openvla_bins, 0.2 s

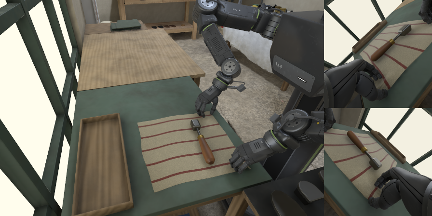R 187 23 808, 1 83 56, -91 24 -34, 30, tips 12 16 104, 17 57 105, 4 61 105, -10 58 102, -23 64 92. L 251 173 614, -2 75 66, 100 -3 7, 29, tips 13 -16 105, 18 -56 106, 4 -60 105, -10 -58 102, -23 -59 92. Base. Camera 527, 0 -79 -61

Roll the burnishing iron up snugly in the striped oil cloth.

126 129 127 128 128 127 41 128 129 128 128 126 128 128 127 128 128 125 128 128 126 128 126 128 128 128 128 128 65 128 126 128 128 131 128 128 130 128 128 130 128 128 130 128 128 128 128
